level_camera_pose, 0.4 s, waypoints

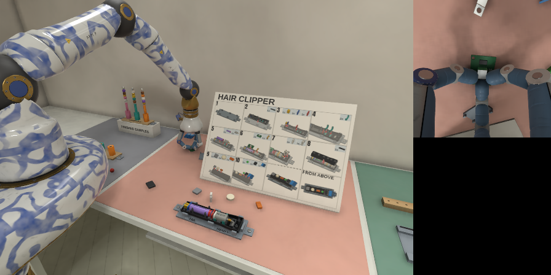R -69 462 844, 0 100 1, 98 0 19, 7, tips 0 -15 133, 11 8 133, -5 3 132. Base. Camera 467, -1 44 90, 100 2 0
R483615461500600501598500519007t500500500i500500500m500500500 B500500500

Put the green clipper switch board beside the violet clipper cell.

R483613460500600501598500519000t500504498i496496498m503499499
